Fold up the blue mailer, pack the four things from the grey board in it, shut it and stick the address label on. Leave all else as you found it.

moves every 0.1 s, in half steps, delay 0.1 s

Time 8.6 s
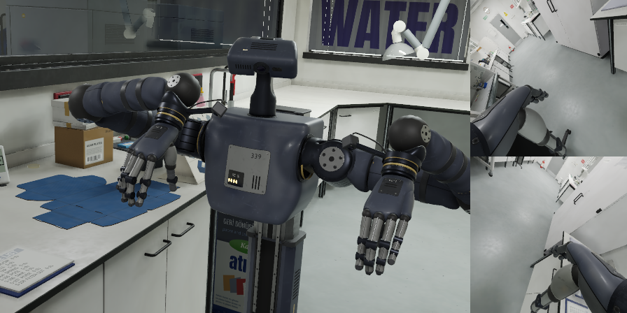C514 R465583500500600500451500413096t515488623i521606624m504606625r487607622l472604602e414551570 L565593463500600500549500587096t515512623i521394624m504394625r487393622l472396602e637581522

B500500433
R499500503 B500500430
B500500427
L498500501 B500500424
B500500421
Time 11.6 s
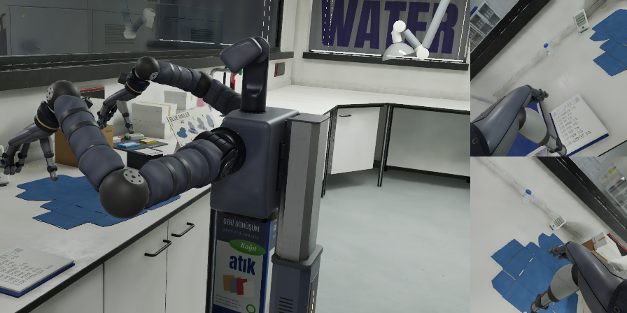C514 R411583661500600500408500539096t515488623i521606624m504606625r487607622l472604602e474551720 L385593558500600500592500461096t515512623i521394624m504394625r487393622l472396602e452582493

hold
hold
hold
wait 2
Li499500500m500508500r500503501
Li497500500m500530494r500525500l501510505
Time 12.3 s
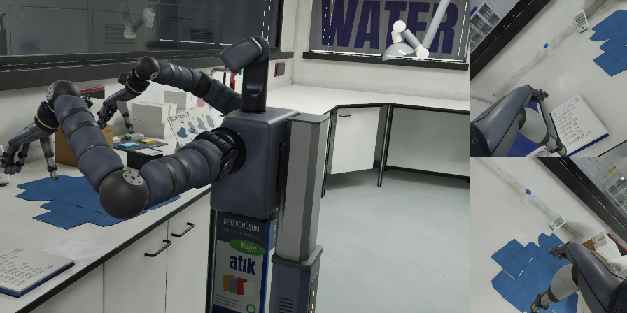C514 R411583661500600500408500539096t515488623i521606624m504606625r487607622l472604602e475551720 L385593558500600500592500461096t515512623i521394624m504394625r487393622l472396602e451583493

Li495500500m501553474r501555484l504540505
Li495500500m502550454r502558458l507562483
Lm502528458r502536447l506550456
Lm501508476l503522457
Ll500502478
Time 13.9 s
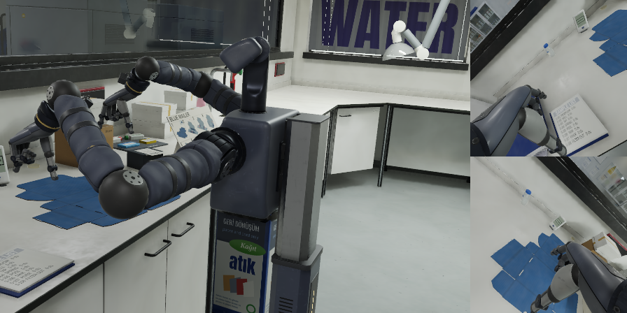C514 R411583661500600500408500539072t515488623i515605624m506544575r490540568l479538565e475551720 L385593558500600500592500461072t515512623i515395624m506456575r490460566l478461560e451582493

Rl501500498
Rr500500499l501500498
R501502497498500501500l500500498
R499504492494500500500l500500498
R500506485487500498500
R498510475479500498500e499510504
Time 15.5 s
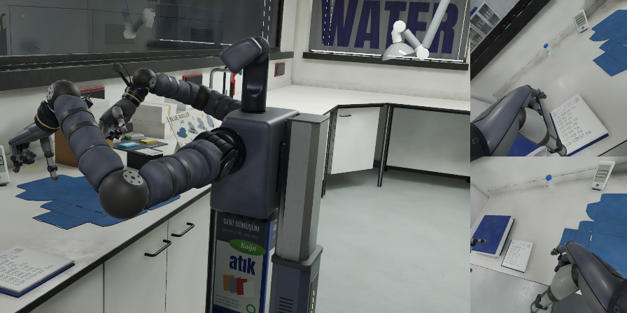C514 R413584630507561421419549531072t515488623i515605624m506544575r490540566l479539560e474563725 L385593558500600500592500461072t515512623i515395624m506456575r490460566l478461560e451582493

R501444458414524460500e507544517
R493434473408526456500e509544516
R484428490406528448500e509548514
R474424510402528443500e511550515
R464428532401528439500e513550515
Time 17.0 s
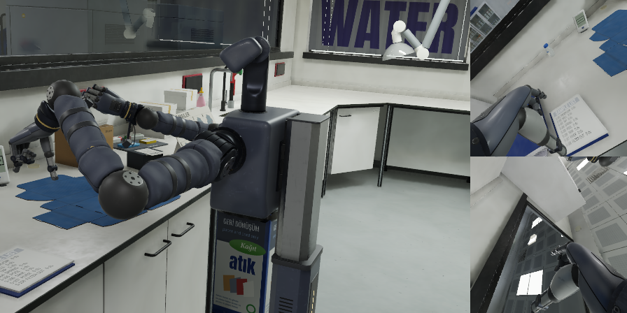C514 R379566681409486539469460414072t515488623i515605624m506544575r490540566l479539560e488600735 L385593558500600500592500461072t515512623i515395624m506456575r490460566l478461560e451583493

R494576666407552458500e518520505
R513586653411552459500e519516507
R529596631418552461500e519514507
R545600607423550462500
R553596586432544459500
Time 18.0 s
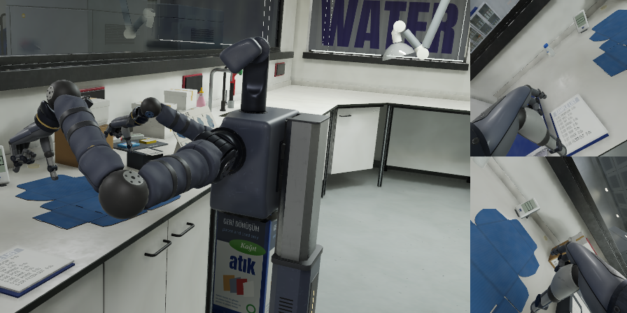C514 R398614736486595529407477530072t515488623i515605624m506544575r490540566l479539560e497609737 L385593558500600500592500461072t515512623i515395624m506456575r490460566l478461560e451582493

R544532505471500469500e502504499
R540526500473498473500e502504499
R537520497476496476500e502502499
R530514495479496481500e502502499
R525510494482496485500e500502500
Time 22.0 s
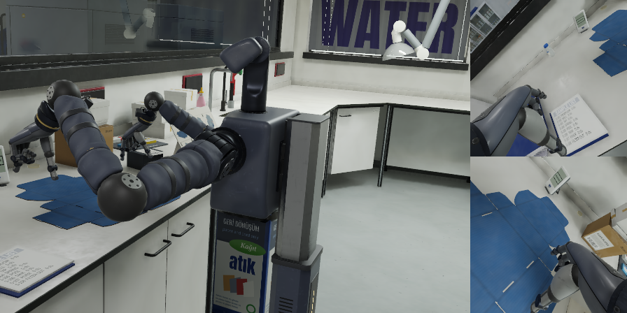C514 R415624734520598494406521527072t515488623i515605624m506544575r490540566l479539560e498610737 L385593558500600500592500461072t515512623i515395624m506456575r490460566l478461560e450585494

R505506515 L487552546499506496500e466542525
R506512525 L480582576496508495500
R505514530 L474592590497510497500
R507514529 L475592592497510497500
R509512529 L478592589497510497500
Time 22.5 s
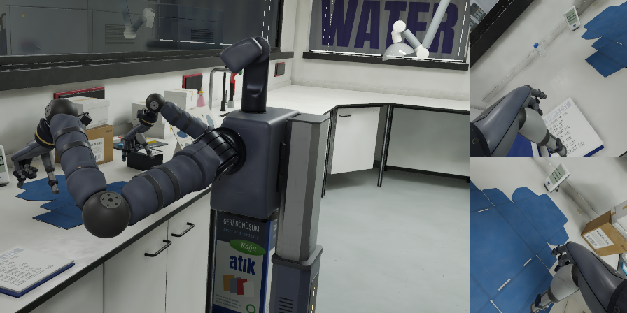C514 R416626738520598494406521526072t515488623i515605624m506544575r490540566l479539560e500610738 L381608572503600498590497456072t515512623i515395624m506456575r490460566l478461560e439598503

R509510527 L477582591497512497500
R509512527 L473554605496512495500
R507514529 L469530619496514495500
R507514529 L467522626496514495500
R507512529 L466520624496514495500
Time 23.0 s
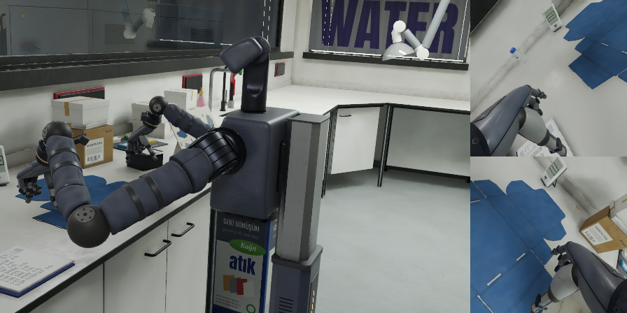C514 R418629746520598494406521527072t515488623i515605624m506544575r490540566l479539560e503611740 L374626600508600494583490446072t515512623i515395624m506456575r490460566l478461560e425613527

R509510527 L467520622496514495500
R509510527 L467520622496514495500
R509512527 L468520624496514495500
R507514527503500501500 L466520624497514497500
R507514527 L466520624499514496500
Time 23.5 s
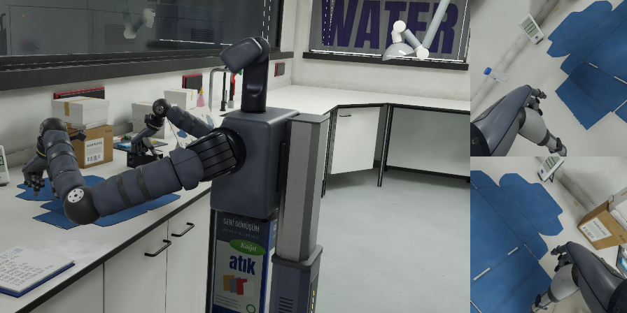C514 R420633754520598494406521526072t515488623i515605624m506544575r490540566l479539560e506611741 L365631634513598488574482435072t515512623i515395624m506456575r490460566l478461560e414611561

R507510523 L472518603499512496500
R506504511 L485510553
R503500501
R499496496500500500500 L498502492
hold
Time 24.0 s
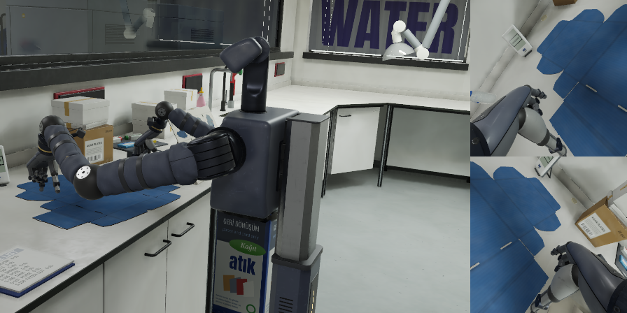C514 R422635759520598495406520527072t515488623i515605624m506544575r490540566l479539560e508611741 L360635655514598484568479430072t515512623i515395624m506456575r490460566l478461560e413605582

R500500500
hold
hold
R502500499 L500498500
R502500499
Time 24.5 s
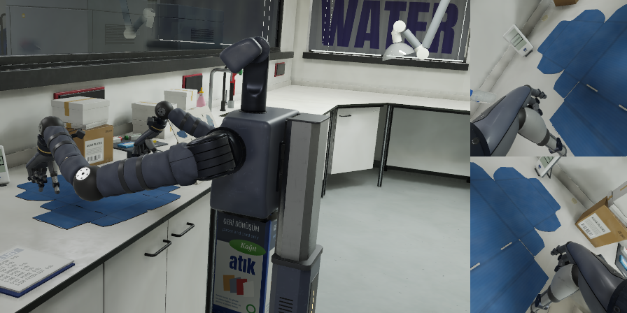C514 R421635758520598495406520527072t515488623i515605624m506544575r490540566l479539560e508611741 L360635655514598485568480430072t515512623i515395624m506456575r490460566l478461560e413605582

hold
R501500502
hold
L500500500
hold
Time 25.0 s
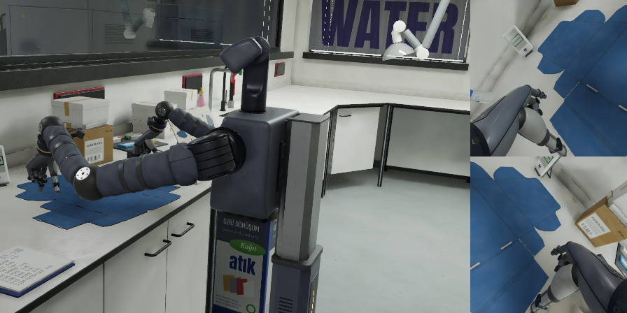C514 R422635759520598495406520527072t515488623i515605624m506544575r490540566l479539560e508611741 L359635655514598485568480430072t515512623i515395624m506456575r490460566l478461560e413605582

hold
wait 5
R501550497 L501552497
R501596497 L501598497499500498500
R501592497 L501592497
R502554499 L502554499
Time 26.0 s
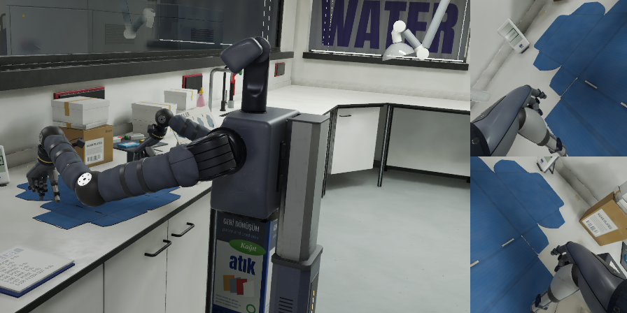C514 R422645758520598495406521527072t515488623i515605624m506544575r490540566l479539560e510615740 L360646654515598485568479430072t515512623i515395624m506456575r490460566l478461560e415610582

R504524499 L504524499
L503506497
hold
Li501501501
hold
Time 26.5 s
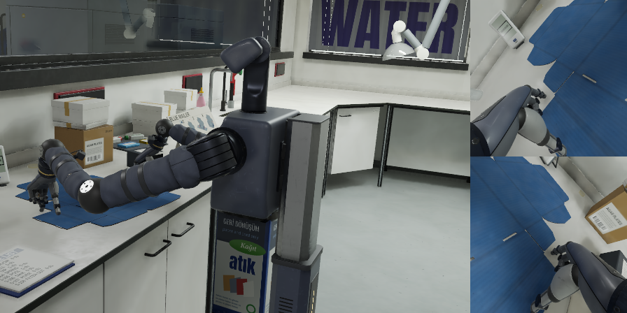C514 R422652758519598495406520527072t515488623i515606623m506544575r490540566l479539560e512618739 L360652654514598485568479430073t515512623i515393623m506456575r490460566l478461560e416614581

R500504500 L500504500i501501501
R500508500i501499500 L500508500
R500514500 L500514500
hold
L498514501i501502501
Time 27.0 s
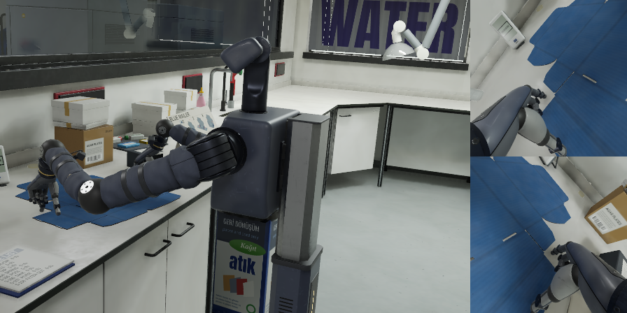C514 R422653758519598495406519527073t515488623i515606623m506544575r490540566l479539560e512618739 L360653654514598486568480430072t515512623i515394623m506456575r490460566l478461560e416614581

hold
Ri501497501
Ri501496502
R497512499498500494500i501494502 L499512498
R504504486i502492502 L508506493
R510498472i502492502 L519498488
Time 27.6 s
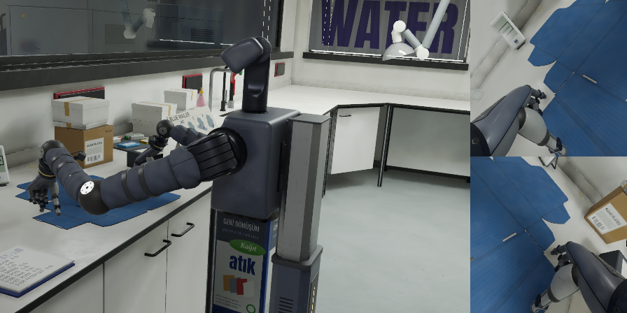C514 R422653758518598495406518527072t515488623i515606623m506544575r490540566l479539560e512618739 L360653654513598487569481430072t515512623i515394624m506456575r490460566l478461560e416614580

R510496472i502492503 L520496485i502503501
R507498481i501493502 L514496485i501503501
R505500484i501494502 L511498482
R508500479499498498500i500496501 L513500475499498498500
R511500469499496498500 L519500467i499500500
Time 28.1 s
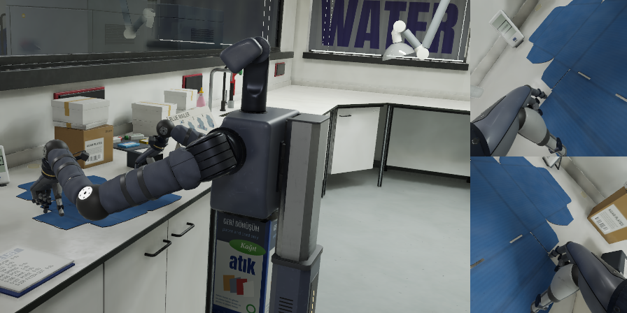C514 R424652753519598495406520527068t515488623i516597626m506544575r490540566l479539560e514619739 L364652651514598485568480430072t515512623i516395624m506456575r490460566l478461560e416617575

R513502462i500498500 L524500457500496500500
R515502455500496500500i500499500 L528500449
R516502451500494500500i501500500 L530500442500496500500
R517500448499494498500i501501500 L535500438497496499500
R520500443497494499500 L538500433499494498500
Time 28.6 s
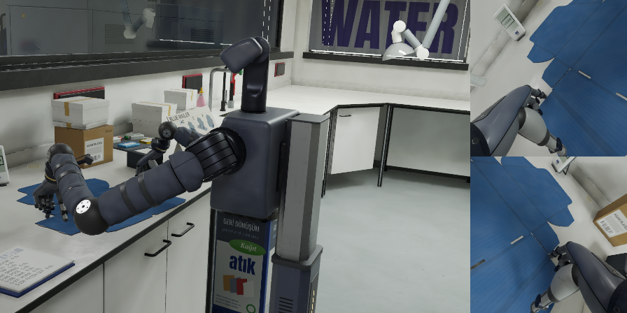C514 R428652742519598496405520524067t515488623i515596626m506544575r490540566l479539560e518621739 L371652638514598486571480432072t515512623i515395624m506456575r490460566l478461560e419622561

R520502439497494499500 L539500431499494498500
R520500437499494498500 L540500428499496498500i500499500
R520500437499494498500 L540500428499496498500
R520502437500494500500i500501500 L540502428499494498500
R520502439500494500500 L541502430499494498500i500501500
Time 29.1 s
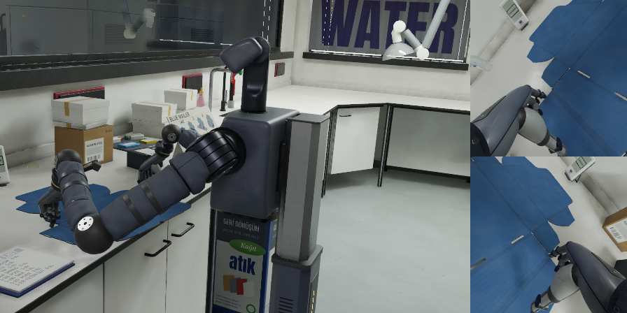C514 R433652725520598497404521519068t515488623i516597626m506544575r490540566l479539560e521624738 L381652619515598487574480436073t515512623i515393623m506456575r490460566l478461560e425625542

R521500441497494499500 L539500431500494500500
R518500444497494499500i501500500 L536502436
R515502449 L534502441497496499500
R515502455500496500500i501501499 L530500449
R513500460 L528500455499496498500i500496499
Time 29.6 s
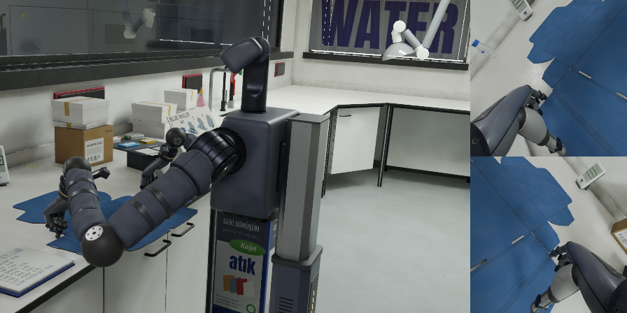C514 R438652710520598497403520514069t515488623i515599626m506544575r490540566l479539560e522627736 L392652601516598487577480440070t515512623i515398625m506456575r490460566l478461560e435623522

R510500465499496498500 L522500464i500495498
R508500472 L517500469499498498500i500495498
R505500482i500498501 L512502479i500497499
R503500491500498500500i500497501 L506502487i500497499
R503500495i500496501 L502500493
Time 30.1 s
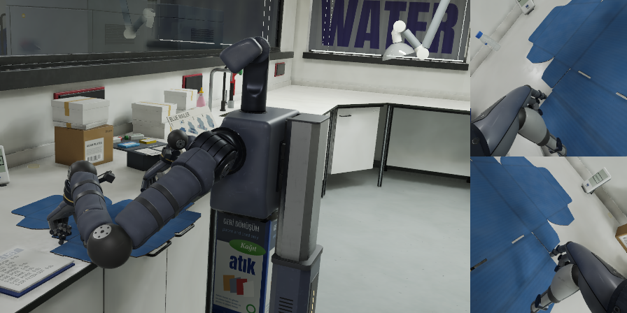C514 R441652701520598498403521512069t515488623i516600625m506544575r490540566l479539560e521629734 L397652592517598488578479442072t515512623i515395624m506456575r490460566l478461560e441618512

R500498500 L499498498
R497492505i501497501 L496492501
R494484513i501499501 L491482505i500501500
R493456519i500507499 L489454506
R496428520i499509498 L491428505
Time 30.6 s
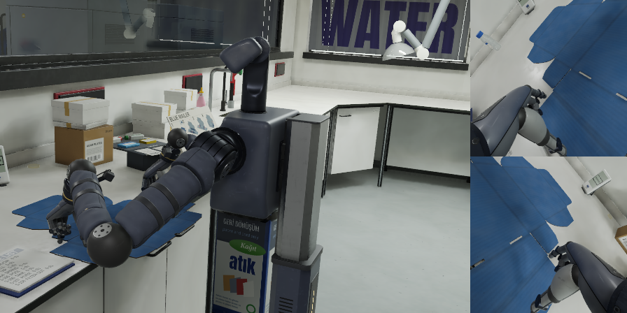C514 R440650702520598498403520511067t515488623i516596626m506544575r490540566l479539560e520628735 L397650591517598487578479442072t515512623i515394623m506456575r490460566l478461560e440617512

R500444513i499507498 L494444502
R502478506
Ri500502499 L500498500
hold
L500500500
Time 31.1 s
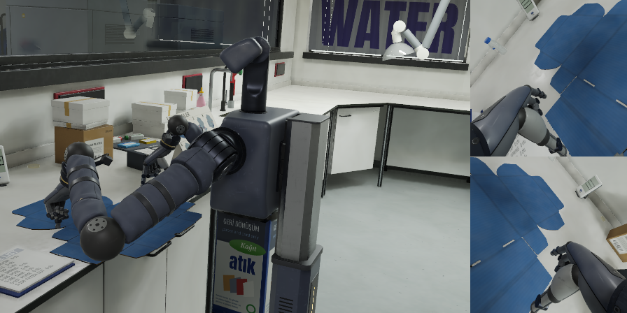C514 R440640705520598498403520511072t515488623i515605624m506544575r490540566l479539560e517624737 L395640592517598487578479442072t515512623i515394623m506456575r490460566l478461560e436615514

Ri500503499
R499500498
R497500497
hold
hold
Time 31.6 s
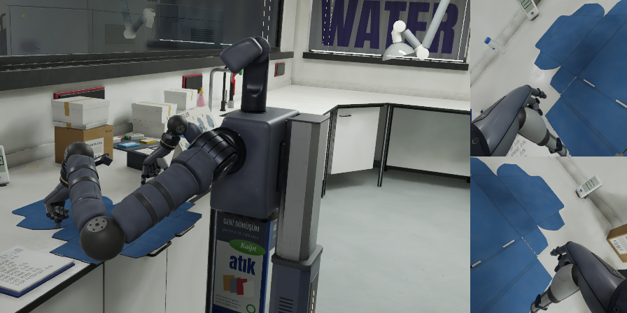C514 R440640705520598498403521511072t515488623i515604624m506544575r490540566l479539560e516624737 L395640592517598487578479442072t515512623i515394623m506456575r490460566l478461560e436615514

hold
hold
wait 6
B498500500
B488500500
B473500500
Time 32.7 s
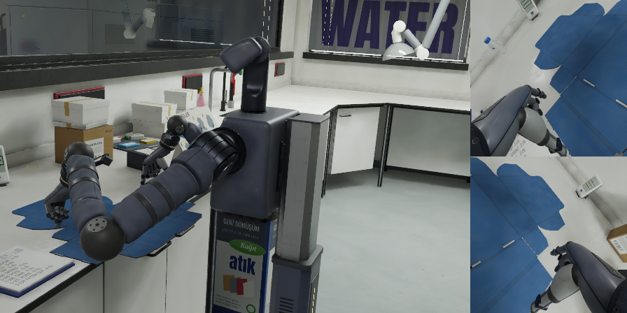C514 R440640704521598498403521511072t515488623i515605624m506544575r490540566l479539560e517624737 L396640592517598487578479442072t515512623i515394623m506456575r490460566l478461560e436615514

B459500500
B452500500
B452500500
B459500500
B472500500
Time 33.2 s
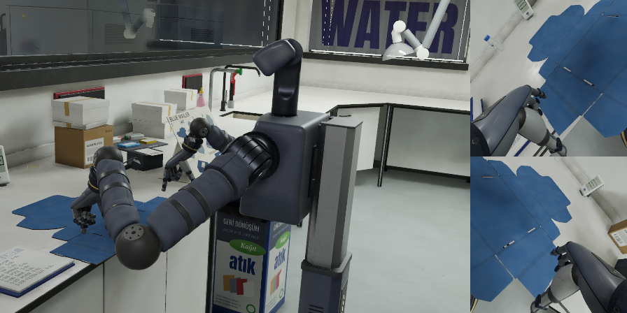C514 R462639695520598498403520511072t515488623i515605624m506544575r490540566l479539560e536624728 L418639582517598487578479441072t515512623i515394623m506456575r490460566l478461560e456615506

hold
hold
hold
hold
hold
